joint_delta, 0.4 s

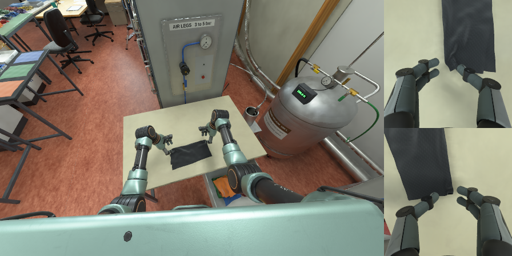R joints 25 -8 62 6 -84 -7, 561 -116 847, 5 23 -97, 98 16 9, 34, tips 0 -26 146, 12 25 146, -12 25 147. L joints 10 -6 82 16 -83 8, 506 115 845, 14 -36 -92, -98 -15 -9, 34, tips 0 26 145, 12 -25 146, -12 -25 146. Torso joints 841. Base. Head -3 55. Camera 126 -4 1591, 57 -3 -82, -5 -100 0

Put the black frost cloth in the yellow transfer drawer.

R499503507507494499501t500500500i500500500m500500500 L500502507507493502501t500500500i500500500m500499500 B500500500 E499500
